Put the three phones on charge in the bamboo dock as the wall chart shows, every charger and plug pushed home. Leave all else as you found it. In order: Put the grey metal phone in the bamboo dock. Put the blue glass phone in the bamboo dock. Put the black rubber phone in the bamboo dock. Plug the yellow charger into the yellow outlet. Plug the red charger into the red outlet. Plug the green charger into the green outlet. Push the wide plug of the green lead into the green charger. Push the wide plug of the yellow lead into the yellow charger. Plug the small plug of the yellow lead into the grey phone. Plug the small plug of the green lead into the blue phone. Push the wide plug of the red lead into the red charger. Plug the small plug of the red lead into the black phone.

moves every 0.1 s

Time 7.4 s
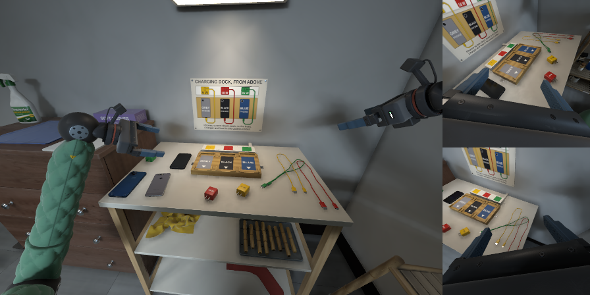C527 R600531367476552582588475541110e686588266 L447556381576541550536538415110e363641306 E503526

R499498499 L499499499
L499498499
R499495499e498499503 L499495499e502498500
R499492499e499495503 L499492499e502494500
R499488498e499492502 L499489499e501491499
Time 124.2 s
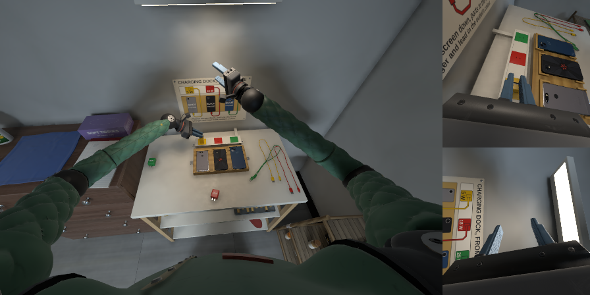C550 R492575420433483573486407466060e631628322 L471678425579560508510500400013e366624311 E494550

R469498478524485483500
R473503478523486483500
R477507477523486483500
R482511477522486484500
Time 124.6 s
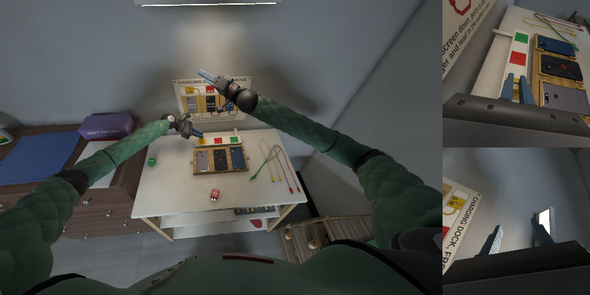C550 R480576411416480551476430433060e637614329 L471678425579560508510500400013e366624311 E494550

R488515478521486484500
R492519478519486485500
R496521479518486485500
R500522480517487486500
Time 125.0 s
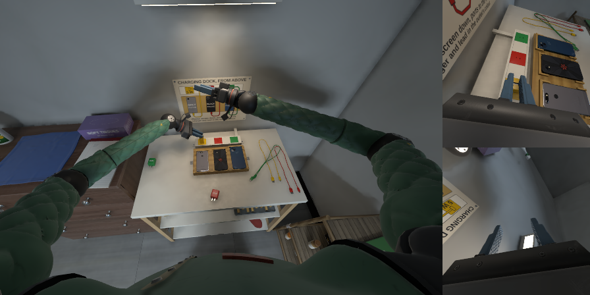C550 R476584402405488528479458412060e643599334 L471678425579560508510500400013e366624311 E494550

R505523483516487487500
R508525483515487487500
R511524485514488488500
R512523486512489489500
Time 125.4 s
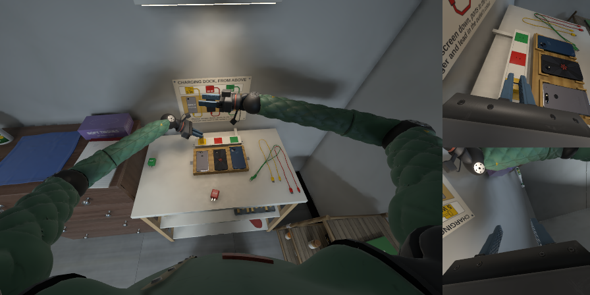C550 R479593396401500512489480403060e647588335 L471678425579560508510500400013e366624311 E494550

R514522488510490490500
R514519490510490490500
R515519490509491491500e502480505
R515517492507492492500e502483504
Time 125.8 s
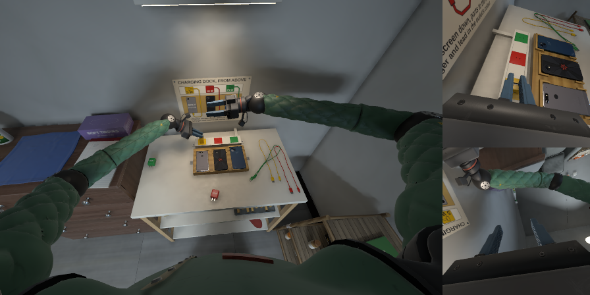C550 R485603392401513498502496400060e651579335 L471678425579560508510500400013e366624311 E494550

R514514493506493493500e501488503
R513512493505494494500e499492503
R511510494504495495500e499493503
R509508495503495496500e499495503
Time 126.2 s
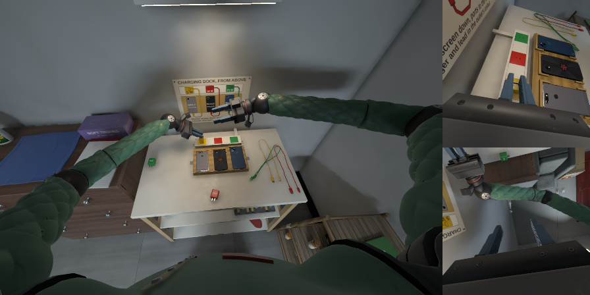C550 R491610389403523490511504401060e653574334 L471678425579560508510500400013e366624311 E494550

R507505496503496497500
R505503497502498498500
R502501498501499499500
hold
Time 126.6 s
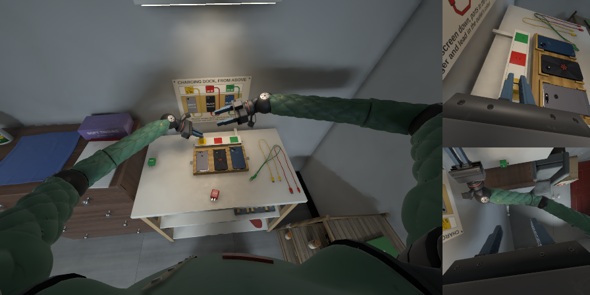C550 R494612389405527486516507402060e654572334 L471678425579560508510500400013e365624311 E494550

hold
hold
hold
R499505494501497497500 L492492498
R498514487501492494500 L483484495500498500500
